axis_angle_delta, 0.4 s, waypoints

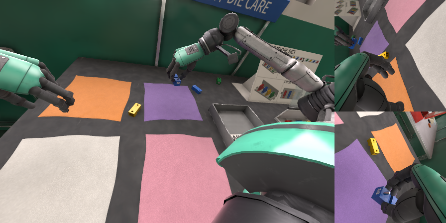R 490 -368 113, 25 -7 -96, 29 96 0, 18, tips 15 32 124, 23 65 125, 6 64 125, -10 43 56, -22 42 51. L 505 32 109, 26 -13 -96, 46 89 1, 55, tips 15 -11 125, 24 -81 126, 6 -82 125, -10 -40 67, -21 -39 60. Base. Head -37 33. Camera 203 -54 344, 47 -51 -72, -58 -79 19

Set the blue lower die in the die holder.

right position: 0.0 0.0 0.1; rotation: 0.76 -0.64 0.07 0.1; gripper: 0.3; thumb: 0.4 3.5 -1.7; index: -0.2 -2.0 -0.7; middle: -0.1 -1.8 -0.8; ring: 0.0 0.0 0.0; little: 0.0 0.0 0.0
left position: -1.1 -8.1 -1.5; rotation: 0.00 0.06 -1.00 12.0; gripper: 4.5; thumb: 0.0 -0.5 -0.1; index: 0.0 0.3 -0.1; middle: 0.0 0.3 0.0; ring: 0.0 0.0 0.0; little: 0.0 0.0 -0.1
base: 0.0 0.0 0.0
